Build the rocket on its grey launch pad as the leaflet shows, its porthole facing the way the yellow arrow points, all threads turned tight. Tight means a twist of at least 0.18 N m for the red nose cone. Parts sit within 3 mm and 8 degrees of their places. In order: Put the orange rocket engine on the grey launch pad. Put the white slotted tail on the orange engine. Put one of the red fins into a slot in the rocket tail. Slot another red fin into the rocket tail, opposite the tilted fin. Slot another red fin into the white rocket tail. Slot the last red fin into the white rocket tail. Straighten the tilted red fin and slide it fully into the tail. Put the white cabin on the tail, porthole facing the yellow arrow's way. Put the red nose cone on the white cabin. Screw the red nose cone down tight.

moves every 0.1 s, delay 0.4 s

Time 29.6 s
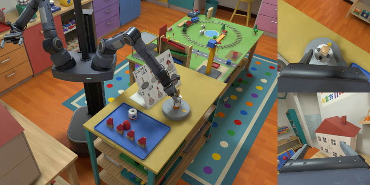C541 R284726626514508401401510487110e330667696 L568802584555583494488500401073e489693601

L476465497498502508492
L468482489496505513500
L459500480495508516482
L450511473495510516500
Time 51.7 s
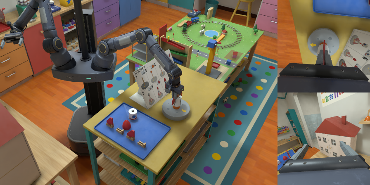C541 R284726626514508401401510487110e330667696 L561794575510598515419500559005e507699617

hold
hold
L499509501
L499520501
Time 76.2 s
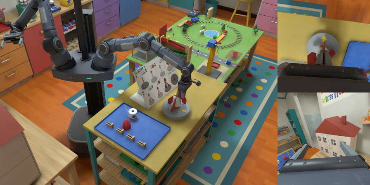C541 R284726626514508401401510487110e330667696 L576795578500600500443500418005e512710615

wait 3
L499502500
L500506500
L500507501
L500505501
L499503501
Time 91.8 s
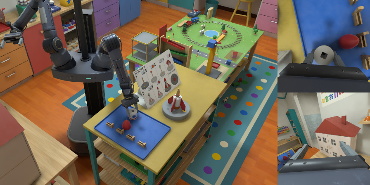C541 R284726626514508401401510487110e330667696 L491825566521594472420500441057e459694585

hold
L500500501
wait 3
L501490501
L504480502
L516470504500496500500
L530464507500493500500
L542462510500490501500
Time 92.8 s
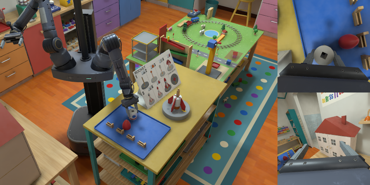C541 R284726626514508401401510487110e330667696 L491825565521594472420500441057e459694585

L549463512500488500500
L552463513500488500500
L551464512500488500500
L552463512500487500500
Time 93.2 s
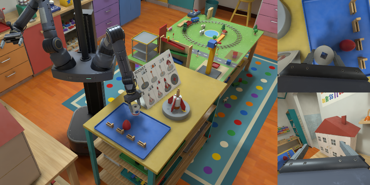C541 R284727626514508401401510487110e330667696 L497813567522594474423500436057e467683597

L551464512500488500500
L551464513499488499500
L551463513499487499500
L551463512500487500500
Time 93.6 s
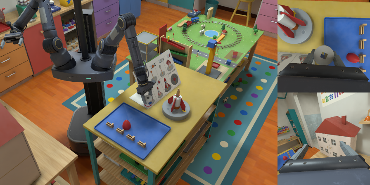C541 R284726627514507401401510487110e330667696 L520797572526594478436500423057e482675618

L550464512500488500500
L543470510500490499500e509504504
L538475509500491499500
L529489508500493500500
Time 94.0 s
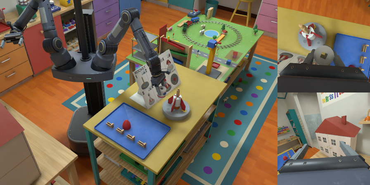C541 R284726627514508401401510487110e330667696 L542781578530594483452500413057e486672630

L522501506500495500500
L512510503500497499500
L505512501
L500508501
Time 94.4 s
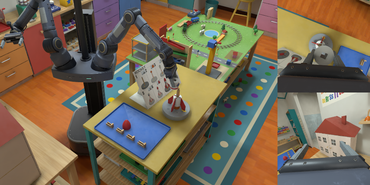C541 R284726627514508401401510487110e330667696 L562768582532594488466500406057e490674631

hold
hold
hold
hold
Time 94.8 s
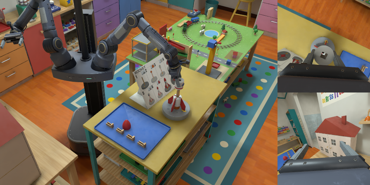C541 R284726627514508401401510487110e330667696 L568771584533594490471500404057e493677629

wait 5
L499498500
hold
L499499500
hold
L499500500
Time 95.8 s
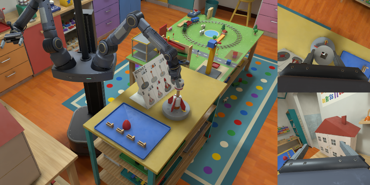C541 R284726627514508401401510487110e330667696 L568772584533594490471500404057e493678629

L500505500
L500510500
L500512501500499500500
L500511501
L500509500
L500507500
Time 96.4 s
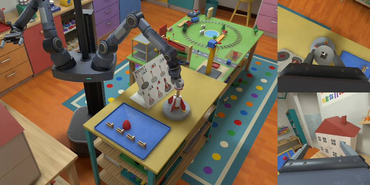C541 R284726627514508401401510487110e330667696 L568773584533594490471500404057e494678628

L499503501
hold
hold
L499508500
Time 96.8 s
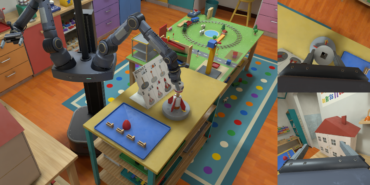C541 R284726627514508401401510487110e330667696 L568778584533594490472500404057e495680627

L499518500
L500523500
L500523500
L499518501
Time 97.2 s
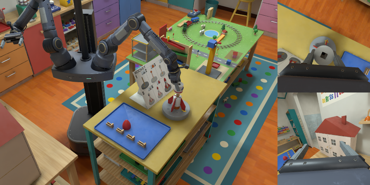C541 R284726627514508401401510487110e330667696 L568779584533594490472500404057e495680626

L499512501500500500516
L499505500
hold
hold
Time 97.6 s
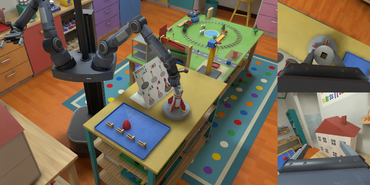C541 R284726627514508401401510487110e330667696 L568788584533594490472500404057e498684623

hold
hold
hold
hold
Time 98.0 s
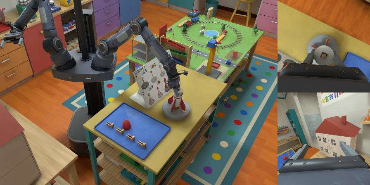C541 R284726627514508401401510487110e330667696 L568791584533594490472500404057e499686622

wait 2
L498491501
L495480502
L493468502
L492461502
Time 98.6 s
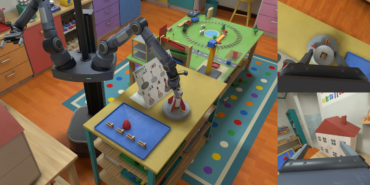C541 R284726627514508401401510487110e330667696 L568792584533594490472500404073e499686622

L491464501500499501500
L487473497498498502500
L478490491495494503500
L468505484493490505500
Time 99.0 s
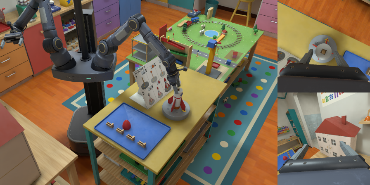C541 R284726626514508401401510487110e330667696 L566782584533594490472500404073e496681625

L459516478490487506500
L452522474488484507500
L450524474489483507500
L449524474491483508503
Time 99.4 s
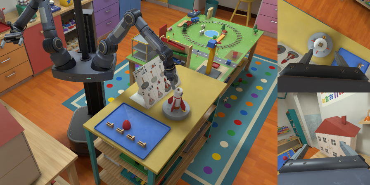C541 R284726627514508401401510487110e330667696 L558773582530594487479494402073e490675630

L449524474492483508500
L450524474493483508500
L449525474494482509500
L449525475496482509500
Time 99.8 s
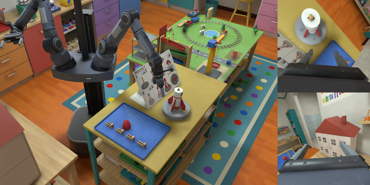C541 R284726627514508401401510487110e330667696 L538783570525595479504477403073e486674626

L449525477502482510500e479513465
L449524477507482511500e478517463
L449524479511482511500e477521463
L452523481513483511500
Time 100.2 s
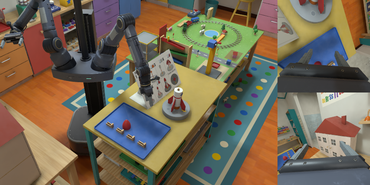C541 R284726626514508401401510487110e330667696 L515794559519595475533470410076e480676615

L461518485510485509500
L470513488507489507500
L480509492503493504500
L487506494500495502500
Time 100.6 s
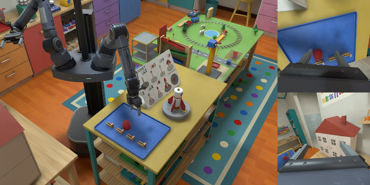C541 R284727626514508401401510487110e330667696 L493805549508599491560488421076e470683599

L494502497
hold
L500499501499500500500
hold
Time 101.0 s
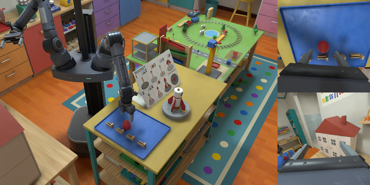C541 R284726626514508401401510487110e330667696 L481811544500600501572501431076e464691589

hold
hold
hold
hold
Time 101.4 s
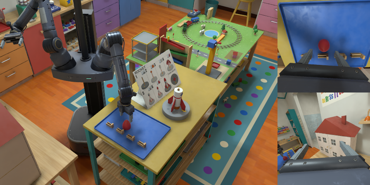C541 R284726626514508401401510487110e330667696 L480811543500600500573500432076e463691589

L501500501
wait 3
L501507501
L501515501
L501525501
L501531501
L500531502
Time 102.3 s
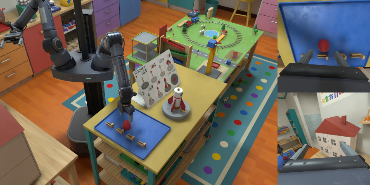C541 R284726626514508401401510487110e330667696 L480812543500600500573500432076e463691589

L500526501500500500460
L500518500500500500460
L500513501499500500460
L500506501
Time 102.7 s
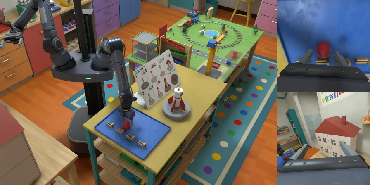C541 R284726626514508401401510487110e330667696 L480824543500600500573500432076e464698584

hold
hold
L500499501500500500460
L500499501500500500460
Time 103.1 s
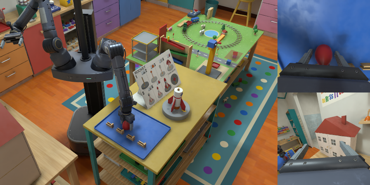C541 R284726626514508401401510487110e330667696 L480832543500600500573500431076e465705581

L500499501500500500490
L500499501500500500490
L500499501500500500490
hold
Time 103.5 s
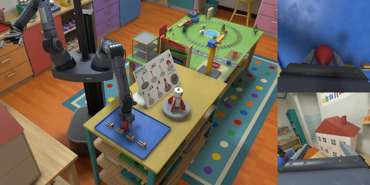C541 R284726626514508401401510487110e330667696 L480832543500600500573500431057e465705580

hold
L501490501
L504480502500498500500
L516471507497492499500
L529467512493485497500
L542466517488479496500
L550466519485476495500
L553467521485475494500
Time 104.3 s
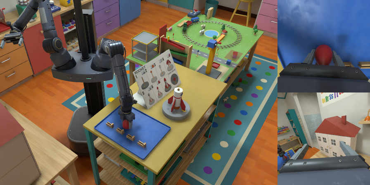C541 R284726626514508401401510487110e330667696 L481828544500600500574500432057e465702582

L552467522487475495500
L551468523490475497500
L552468524494474500500
L550469524496475502500e508488521
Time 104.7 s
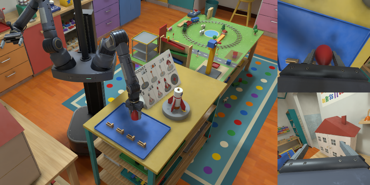C541 R284726626514508401401510487110e330667696 L498813550508598484590486458057e471689594

L549468523497476502500e507491518
L551468525497475503500e506494513
L550468525498475504500e506498508
L549469525501475508500
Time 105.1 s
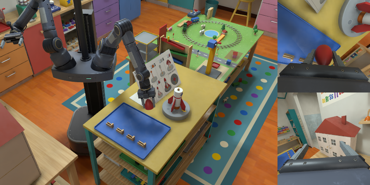C541 R284726626514508401401510487110e330667696 L521799560520595475598479498057e476680606

L546470525505476512500
L541474524507478514500
L535479521508480515500
L528491517507484513500
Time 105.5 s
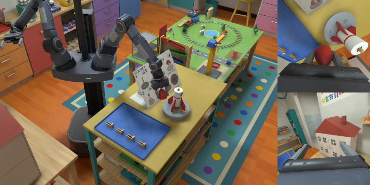C541 R284726627514508401401510487110e330667696 L543785571524595479592484536057e479677613

L519504512505489509500
L510510507502494504500
L503511503
L500507501500500500500
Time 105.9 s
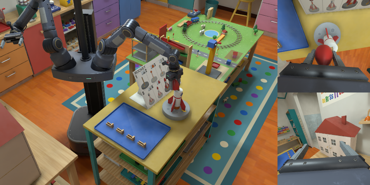C541 R284726626514508401401510487110e330667696 L562774581508600495576497565057e489686609

hold
hold
hold
hold
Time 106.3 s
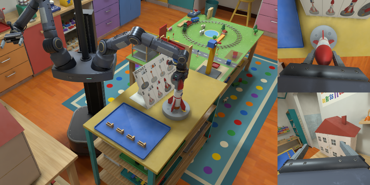C541 R284726626514508401401510487110e330667696 L567777584500600500569500572057e496695607

L499499500
hold
L498499499
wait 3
L499502501
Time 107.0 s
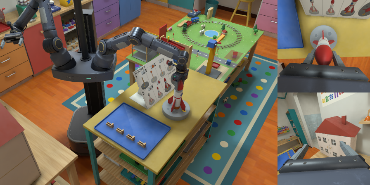C541 R284726626514508401401510487110e330667696 L567778584500600500569500572057e496695606

L498506500
L498507500
L499505500
hold
L498501499
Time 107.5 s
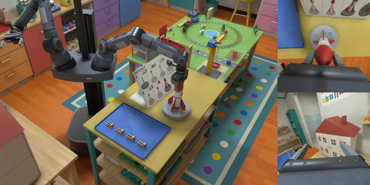C541 R284726626514508401401510487110e330667696 L567779584500600500569500572057e496695606

hold
hold
L498501499500513500500
L498501499500528500500
L499501500500541500500
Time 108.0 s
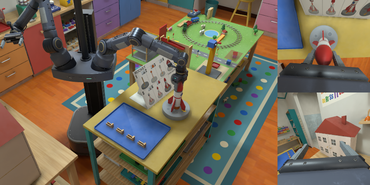C541 R284726627514508401401510487110e330667696 L567781584500600500569500572057e496696606

L499501500500551500500
L499501500500555500500
L499501499500556500500
L499501499500556500500
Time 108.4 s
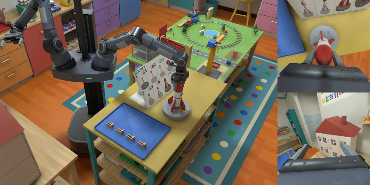C541 R284726627514508401401510487110e330667696 L567781584500600500586500550057e497695607

L499501499500556500500
L499501499500557500500
L499501500500557500500
L499501500500556500500
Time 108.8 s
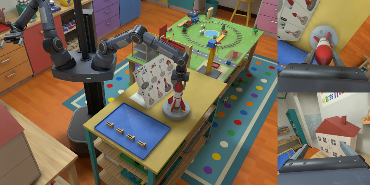C541 R284726627514508401401510487110e330667696 L567781584500600500596500471057e499694611

L499501500500557500500
L499500500500556500500
L499500500500557500500
L499500500500556500500
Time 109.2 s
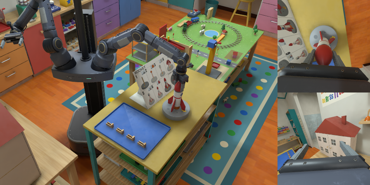C541 R284726627514508401401510487110e330667696 L567781584500600500541500409057e501693615

L499500500500556500500
L499500500500556500500
L499500500500555500500
L499500500500556500500
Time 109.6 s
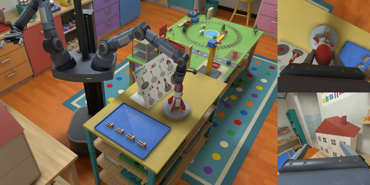C541 R284726627514508401401510487110e330667696 L567781584500600500458500409057e503693618

L499500500500555500500
L499500501500555500500
L499500501500555500500
L499500501500556500500
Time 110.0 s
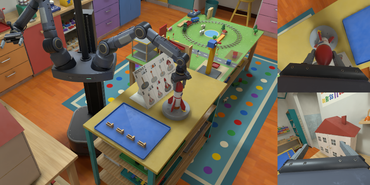C541 R284726627514508401401510487110e330667696 L567781584500600500404500472057e506693622

L499500501500556500500
L499500501500555500500
L499500501500555500500
L499500501500556500500
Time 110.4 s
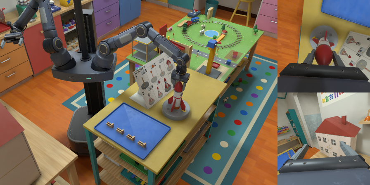C541 R284726627514508401401510487110e330667696 L567781584500600500416500554057e508693626

L499500501500554500500
L499500501500545500500
L499500501500533500512
L499500501500518500500
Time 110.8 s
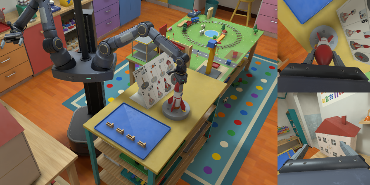C541 R284726627514508401401510487110e330667696 L567781584500600500485500599057e510694629

hold
hold
L500499500
hold
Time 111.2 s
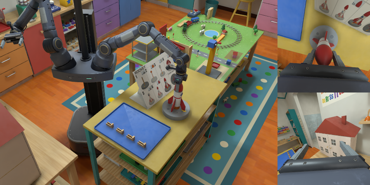C541 R284726627514508401401510487110e330667696 L567781584500600500544500590057e511695632

hold
hold
hold
hold
L499499500500488500500
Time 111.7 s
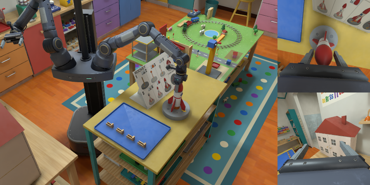C541 R284726627514508401401510487110e330667696 L567782584500600500546500589069e511695632

L499499500500473500500
L500498500500460500500
L500499500500451500500
L499499500500447500500
L499499500500447499500
L499499500500446499500
